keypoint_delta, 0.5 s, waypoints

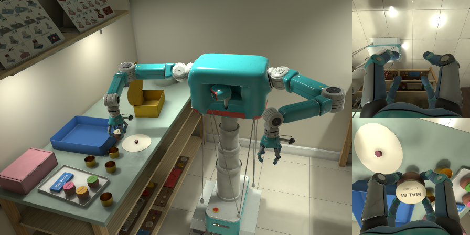R -393 933 1396, 0 100 0, -80 0 -60, 52, tips 0 -33 123, 32 0 123, 0 32 123, -33 0 123. L 353 914 1098, 1 100 1, 41 0 -91, 68, tips 0 41 123, 41 0 123, 0 -40 123, -40 0 123. Base. Camera 1084, -4 52 85, 100 8 0

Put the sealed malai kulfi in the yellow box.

R500499502489501491512500508t500512496i483500495m500482494r517500495 L500499502503499494497500502t500500500i501500500m500500500r500500500 B344500500
